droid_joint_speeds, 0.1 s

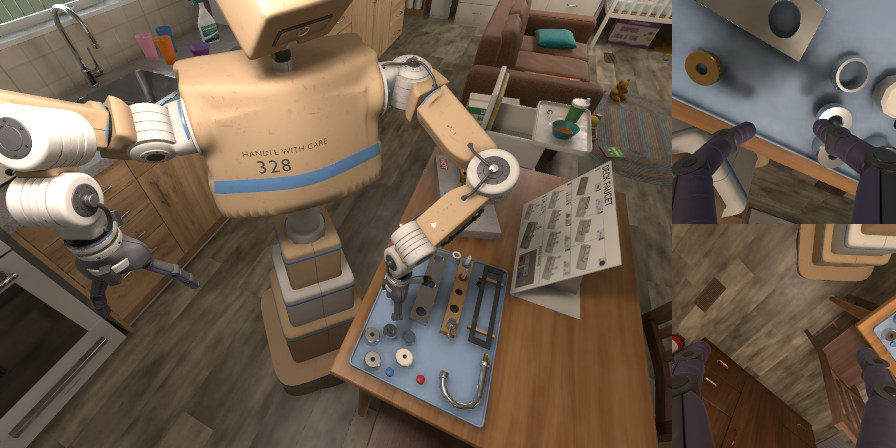R joints 151 49 -129 127 -77 35 69, 296 -338 1163, 0 0 -100, 0 100 0, 126, tips 0 -74 146, 0 74 147. L joints 78 15 -118 96 -60 -16 -24, 314 157 824, 0 0 -100, 97 -24 0, 51, tips 0 34 146, 0 -33 147. Torso joints 593. Base. Camera 663 -113 1663, -62 20 -76, 33 94 -2

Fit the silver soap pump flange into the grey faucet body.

[0.00, 0.00, 0.00, 0.00, 0.00, 0.00, 0.00, 0.00, 0.000, 0.000, 0.000, 0.000, 0.000, 0.000, 0.09, -0.15, 0.06, -0.34, -0.04, 0.26, -0.23, 0.60, 0.000, 0.000, 0.000, 0.000, 0.000, 0.000, 0.000, 0.000, 0.000, 0.00]
